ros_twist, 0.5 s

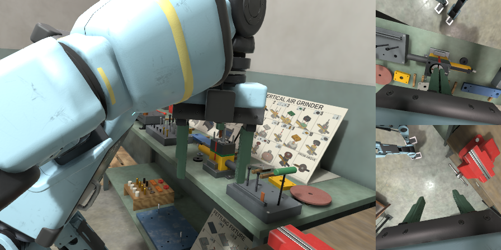R 344 -382 258, -1 -1 -100, 100 0 -1, 68. L 411 217 176, 0 0 -100, -51 86 0, 2. Base. Camera 314 -738 407, -2 97 -24, 100 3 7

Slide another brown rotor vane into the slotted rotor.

right_twist: {linear: {x: 0.000, y: 0.000, z: 0.000}, angular: {x: 0.00, y: 0.00, z: 0.00}}
right_gripper: {position: 0.068}
left_twist: {linear: {x: 0.000, y: 0.003, z: -0.012}, angular: {x: 0.00, y: -0.01, z: 0.00}}
left_gripper: {position: 0.000}
cmd_vel: {linear: {x: 0.000, y: 0.000}, angular: {z: 0.000}}
